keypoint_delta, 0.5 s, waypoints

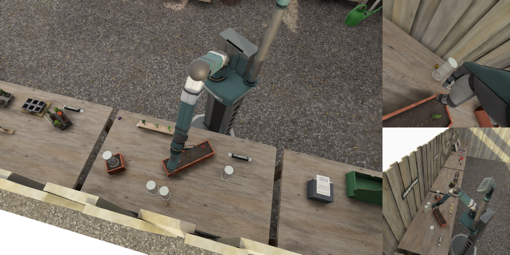R -71 1235 371, 0 100 0, -44 0 -90, 11, tips 15 28 124, 16 65 126, 7 43 74. Base. Camera 1376, 2 89 46, 100 -2 0

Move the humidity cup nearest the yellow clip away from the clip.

R488477470517499535482499465t500474500i500526500m500500500
